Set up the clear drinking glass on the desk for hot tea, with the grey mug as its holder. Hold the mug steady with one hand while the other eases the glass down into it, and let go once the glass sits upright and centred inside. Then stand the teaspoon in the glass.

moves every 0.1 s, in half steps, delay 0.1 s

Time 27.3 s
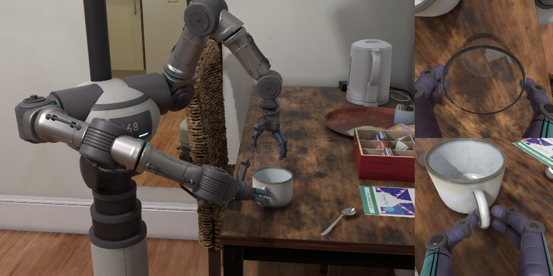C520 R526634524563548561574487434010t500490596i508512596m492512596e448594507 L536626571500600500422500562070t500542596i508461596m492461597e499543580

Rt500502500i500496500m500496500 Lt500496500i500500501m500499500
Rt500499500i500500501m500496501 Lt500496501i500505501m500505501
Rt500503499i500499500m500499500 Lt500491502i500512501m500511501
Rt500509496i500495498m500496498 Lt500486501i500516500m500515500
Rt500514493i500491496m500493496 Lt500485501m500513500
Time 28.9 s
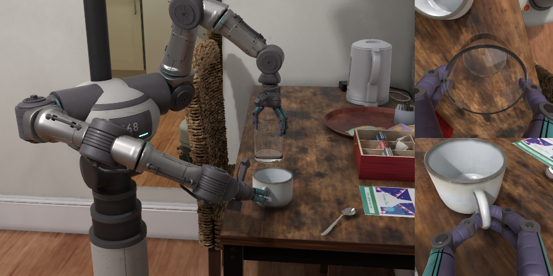C520 R526634525563548561574487434004t500494596i508510596m492509596e448594507 L536609569501600500422501562065t500540597i508464597m492463597e489539582

L497488411
L496500409
L496500419
L498500440
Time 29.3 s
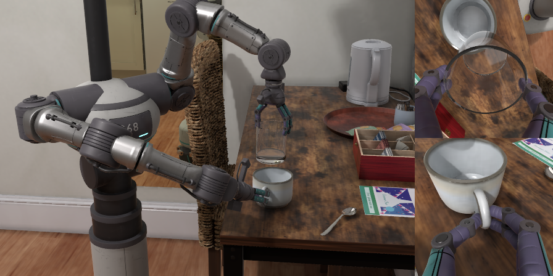C520 R527634525563548561574487434004t500494596i508510596m492509596e448594507 L536604551500600501422499562065t500540597i508464597m492464597e489542574

L500500458
L500500480
hold
hold
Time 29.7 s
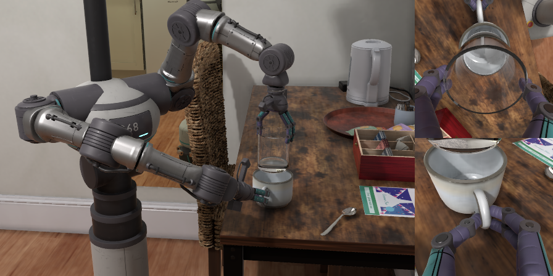C520 R527634525563548561574487434004t500494596i508510596m492509596e448594507 L536605541500600501421499562065t500540597i508464597m492464597e490546569

hold
hold
L500516500
L500536500
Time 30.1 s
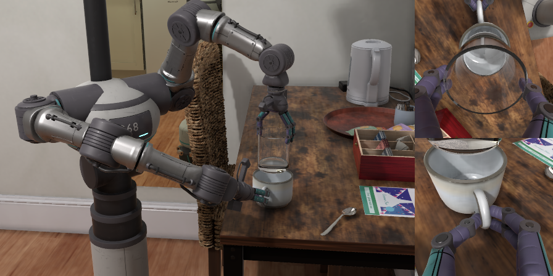C520 R527634525563548561574487434004t500494596i508510596m492509596e448594507 L536605541500600501422500562065t500540597i508464597m492464597e490546569

L498546501
L498550501
L500550500
L500546500
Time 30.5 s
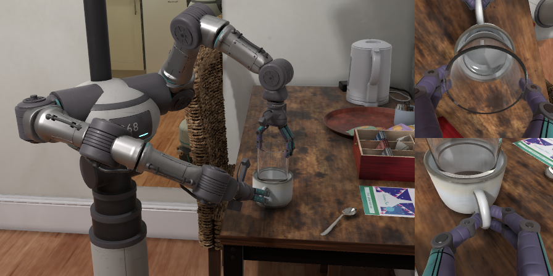C520 R526634525563548561574487434004t500494596i508510596m492509596e448594507 L536614541500600500421500562065t500540597i508464597m492464597e492548567

Rt500509496i500493498m500492497 L498534501
L498522501
L500516500
L500512500
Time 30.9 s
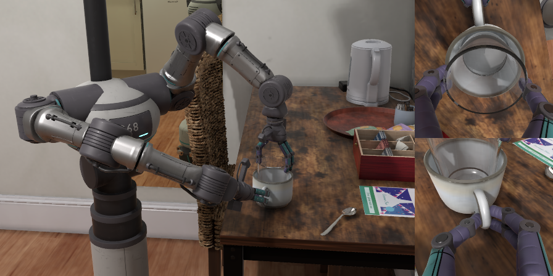C520 R527634524563548561574487434004t500494596i508510597m492509596e448594507 L536622541500600501422500562065t500540597i508464597m492464597e495550565

L498506501
hold
hold
hold
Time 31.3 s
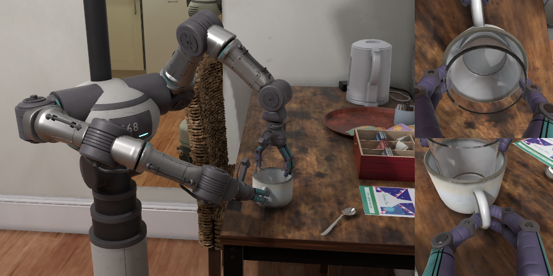C520 R526634524563548561574487434004t500494596i508510597m492509596e448594507 L536624541500600500421500562067t500540597i508463597m492463598e495551564

L500500500t500486501i500512501m500511501
Lt500492502i500506502m500505502
Lt500501502i500497502m500496502
Lt500507500i500489500m500490500
Lt500509499i500491499
Li500491498m500491498
Lm500495499
hold
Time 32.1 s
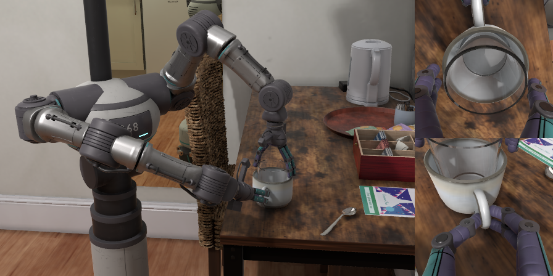C520 R526634524563548561574487434004t500494596i508510597m492509596e448594507 L536624541500600500422500562083t500549596i508453597m492452597e496551564

hold
Rt500505498i500497499m500496498 L498480501
Rt500501500i500499500m500499500 L498462501
Rt500499500i500501500m500501500 L500458500
Ri500501500 L500464500
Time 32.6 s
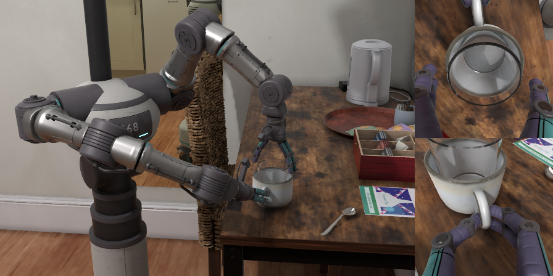C520 R526634524563548561574487434005t500493596i508510597m492510596e448594507 L536620541500600500422500562083t500550596i508451596m492450597e494549565

Rt500499500i500501500m500501500 L500478500
Rt500499500i500501500m500501500
R494494495t500495500i500505500m500505500
R486488488t500490500i500508500m500508500
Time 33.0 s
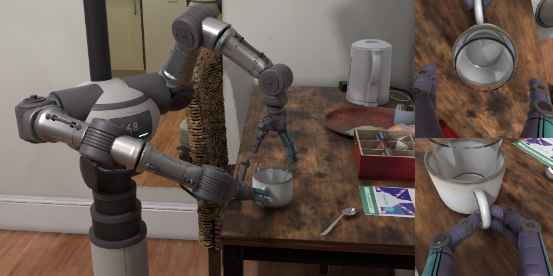C520 R526634524563548561574487434008t500492596i508511597m492511597e448594507 L536616541500600500421500562083t500550596i508451596m492451597e493548567

R485488486t500487500i500510500m500511500
R488490487
R493494493i500504499m500504500
hold
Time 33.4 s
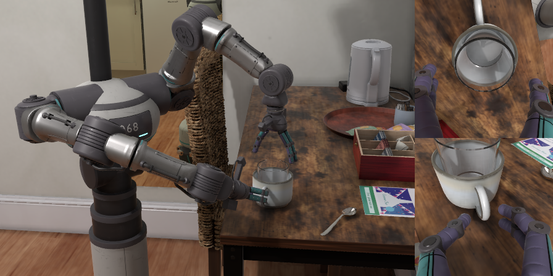C520 R524632522563548561574487434029t500480597i508520597m492520597e445592504 L536616541500600500421500562083t500550596i508451596m492451597e493548567

hold
hold
R486486491 L514496485494500495500t500498500i500502500m500502500
R469470478497500502500 L530494466486502488500t500495500i500506500m500505500
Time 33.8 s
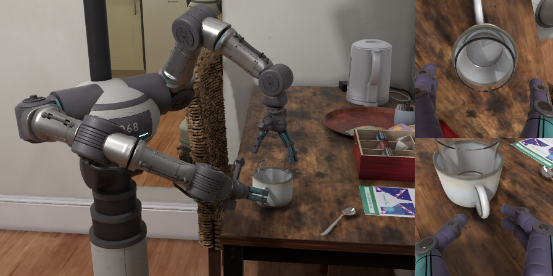C520 R523631521563548561574487434032t500478597i508521596m492522597e445591504 L536615541500600500422500562083t500550596i508451596m492451597e493548567

R444460474491502509500 L544492448479502481500e513516488
R420454474489502515500 L558490434474502474500t500496500i500505500m500504500
R403448474487502519500 L569500421469504471500t500496500i500505498m500504500
R394446473484504522500 L574514415467506467500t500496499m500504499
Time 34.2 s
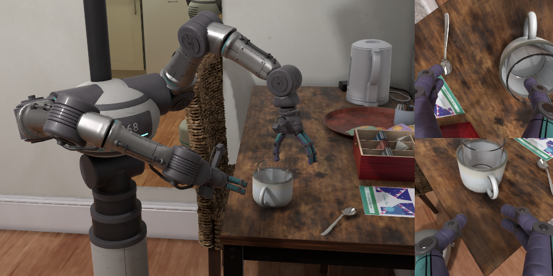C520 R509622515559557557574488434032t500478597i508522596m492522597e435579498 L547614528516597483424523561077t500545596i508458597m492456597e496551564

R393446474482504523500 L573532416467504467500m500504497
R393444474482502523500 L569548421468504469500t500498500i500501500m500501500
R391444472482502523500 L560552432473504473500t500495501i500505500m500504501
R394446473482504523500 L551548444476502478500t500499498i500499500m500500499
